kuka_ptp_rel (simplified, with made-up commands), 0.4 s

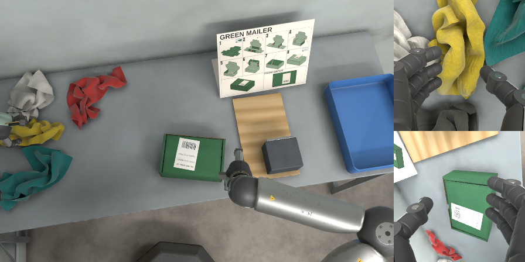R joints 117 43 -115 132 -71 -16 -5, 511 -184 218, 46 1 -89, -89 0 -46, 69, tips 0 -44 145, 23 43 147, 0 43 147, -23 43 147. L joints 76 59 -74 44 -79 -1 81, 597 598 103, 18 -7 -98, -98 -13 -17, 49, tips 0 36 145, 23 -31 147, 0 -30 147, -23 -31 147. Torso joints 750. Base. Camera 259 -79 1302, 32 3 -95, 9 -100 0

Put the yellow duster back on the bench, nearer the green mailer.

R: GRIP(69.6)
L: PTP_REL {A1 1.02, A2 -4.36, A3 -2.76, A4 -8.03, A5 0.28, A6 0.74, A7 -5.23}
L: GRIP(42.7)
L: SET_thumb({thumb_x 0.0, thumb_y -3.8, thumb_z -0.2})
L: SET_index({index_x 0.0, index_y 1.2, index_z -0.2})
L: SET_middle({middle_x 0.0, middle_y 1.1, middle_z -0.2})
L: SET_ring({ring_x 0.0, ring_y 1.0, ring_z 0.0})
